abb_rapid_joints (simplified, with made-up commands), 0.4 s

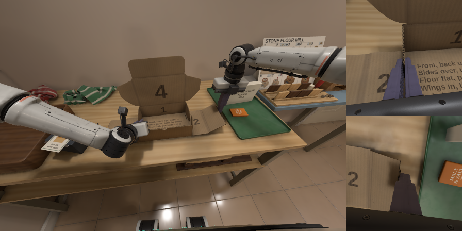R joints 103 36 -112 72 -75 80 -151, 566 -260 60, 0 1 -100, 6 -100 -1, 0. L joints 104 28 -136 123 -161 71 -45, 535 140 22, 81 -1 -58, 8 -99 14, 5. Torso joints 290. Base. Head -3 46. Camera 150 -4 460, 69 -4 -72, -5 -100 0
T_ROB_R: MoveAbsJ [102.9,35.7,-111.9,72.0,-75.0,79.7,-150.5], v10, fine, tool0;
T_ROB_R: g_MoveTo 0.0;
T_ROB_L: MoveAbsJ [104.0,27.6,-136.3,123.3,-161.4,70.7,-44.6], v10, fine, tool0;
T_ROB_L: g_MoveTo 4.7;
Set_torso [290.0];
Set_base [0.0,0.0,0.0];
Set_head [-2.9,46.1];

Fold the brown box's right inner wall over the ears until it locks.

T_ROB_R: MoveAbsJ [98.7,42.4,-103.0,68.6,-61.2,77.9,-161.0], v150, fine, tool0;
T_ROB_R: g_MoveTo 37.6;
T_ROB_L: MoveAbsJ [102.0,25.2,-133.8,121.8,-158.4,73.9,-50.1], v30, fine, tool0;
T_ROB_L: g_MoveTo 0.0;
Set_base [-0.1,0.0,0.0];
